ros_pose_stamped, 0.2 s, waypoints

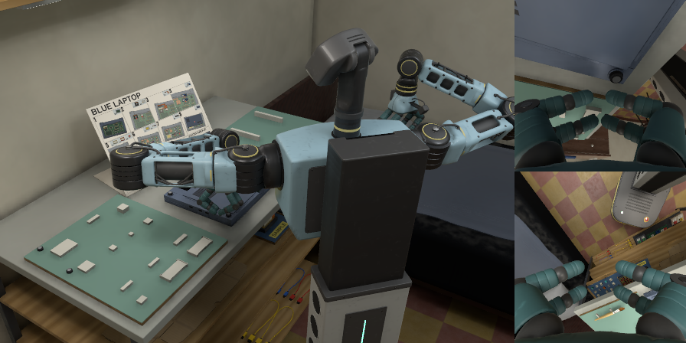R 301 -285 1036, 0 0 -100, -25 97 0, 34, tips 19 -25 110, 19 25 109, -19 25 109, -19 -25 110. L 244 281 865, -33 16 -93, -43 -90 0, 13, tips 19 13 107, 19 -15 107, -19 -10 108, -19 9 108. Base. Camera -900 434 1740, 82 -19 -53, -23 -97 0
right_pose: {position: {x: 0.3007, y: -0.2851, z: 1.0362}, orientation: {x: -0.126, y: 0.992, z: -0.002, w: 0.001}}
right_gripper: {position: 0.0343}
right_thumb: {thumb_x: 0.0186, thumb_y: -0.0255, thumb_z: 0.1099}
right_index: {index_x: 0.0186, index_y: 0.0250, index_z: 0.1092}
right_middle: {middle_x: -0.0186, middle_y: 0.0250, middle_z: 0.1092}
right_ring: {ring_x: -0.0186, ring_y: -0.0254, ring_z: 0.1097}
left_pose: {position: {x: 0.2441, y: 0.2814, z: 0.8654}, orientation: {x: -0.957, y: 0.219, z: 0.184, w: 0.041}}
left_gripper: {position: 0.0126}
left_thumb: {thumb_x: 0.0185, thumb_y: 0.0134, thumb_z: 0.1073}
left_index: {index_x: 0.0186, index_y: -0.0154, index_z: 0.1068}
left_middle: {middle_x: -0.0186, middle_y: -0.0098, middle_z: 0.1079}
left_ring: {ring_x: -0.0186, ring_y: 0.0090, ring_z: 0.1081}
base: {forward: 0.0000, left: 0.0000, turn_left: 0.000}

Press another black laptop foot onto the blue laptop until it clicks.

right_pose: {position: {x: 0.3005, y: -0.2845, z: 1.0363}, orientation: {x: -0.126, y: 0.992, z: -0.003, w: 0.001}}
right_thumb: {thumb_x: 0.0186, thumb_y: -0.0253, thumb_z: 0.1098}
right_index: {index_x: 0.0186, index_y: 0.0258, index_z: 0.1093}
right_middle: {middle_x: -0.0186, middle_y: 0.0258, middle_z: 0.1093}
right_ring: {ring_x: -0.0186, ring_y: -0.0253, ring_z: 0.1096}
left_pose: {position: {x: 0.2397, y: 0.3577, z: 0.8707}, orientation: {x: -0.934, y: 0.302, z: 0.183, w: 0.059}}
left_gripper: {position: 0.0136}
left_thumb: {thumb_x: 0.0185, thumb_y: 0.0146, thumb_z: 0.1075}
left_index: {index_x: 0.0186, index_y: -0.0152, index_z: 0.1083}
left_middle: {middle_x: -0.0186, middle_y: -0.0159, middle_z: 0.1089}
left_ring: {ring_x: -0.0186, ring_y: 0.0154, ring_z: 0.1091}
base: {forward: -0.0001, left: 0.0001, turn_left: 0.000}
